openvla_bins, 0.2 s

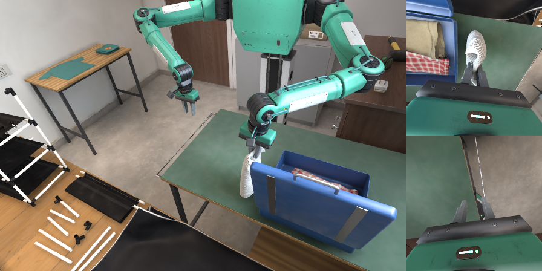R -67 -120 1224, 12 75 65, -83 -29 48, 35. L 182 65 880, 4 71 70, -82 -38 42, 11. Base. Camera 1610, -11 -75 -65

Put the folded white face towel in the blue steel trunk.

128 128 128 128 128 128 80 128 134 123 127 122 122 14 128 128 128
